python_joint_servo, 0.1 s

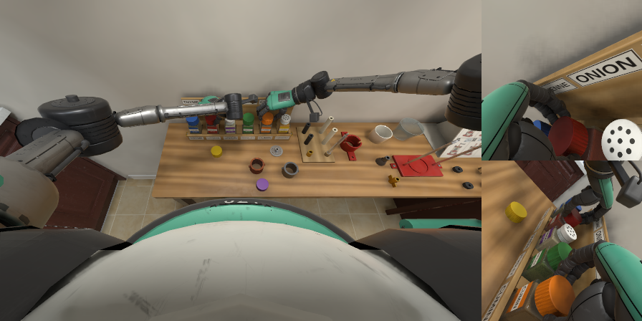R joints 84 36 -122 70 -13 37 67, 521 -113 918, 18 21 -96, -1 98 21, 40, tips 15 18 124, 24 74 125, 6 74 125, -9 40 61, -21 40 55. L joints 63 20 -94 83 19 -96 102, 521 118 919, 7 29 -96, -81 -54 -22, 40, tips 15 -18 124, 24 -73 125, 6 -75 125, -10 -40 62, -21 -40 55. Torso joints 396. Base. Head 0 63. Camera 69 -1 1433, 44 0 -90, 0 -100 0
right.servo_j([1.462, 0.637, -2.130, 1.217, -0.222, 0.653, 1.174])
right.gripper.move(0.040)
right.move_thumb(0.015, 0.018, 0.124)
right.move_index(0.024, 0.074, 0.125)
right.move_middle(0.006, 0.074, 0.125)
right.move_ring(-0.009, 0.040, 0.061)
right.move_little(-0.021, 0.040, 0.055)
left.servo_j([1.100, 0.355, -1.634, 1.443, 0.326, -1.680, 1.776])
left.gripper.move(0.040)
left.move_thumb(0.015, -0.018, 0.124)
left.move_index(0.024, -0.073, 0.125)
left.move_middle(0.006, -0.075, 0.125)
left.move_ring(-0.010, -0.040, 0.062)
left.move_little(-0.021, -0.040, 0.055)
torso.move(0.396)
base.move(0.000, 0.000, 0.000)
head.move(-0.002, 1.100)

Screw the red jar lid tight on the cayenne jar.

right.servo_j([1.531, 0.729, -2.212, 1.508, -0.167, 0.157, 1.382])
right.gripper.move(0.026)
right.move_thumb(0.018, 0.048, 0.116)
right.move_index(0.023, 0.059, 0.122)
right.move_middle(0.005, 0.059, 0.120)
right.move_ring(-0.009, 0.040, 0.058)
right.move_little(-0.021, 0.040, 0.053)
left.servo_j([1.154, 0.543, -1.746, 1.662, 0.226, -1.397, 1.617])
left.gripper.move(0.025)
left.move_thumb(0.017, -0.047, 0.116)
left.move_index(0.022, -0.058, 0.122)
left.move_middle(0.006, -0.060, 0.120)
left.move_ring(-0.010, -0.040, 0.059)
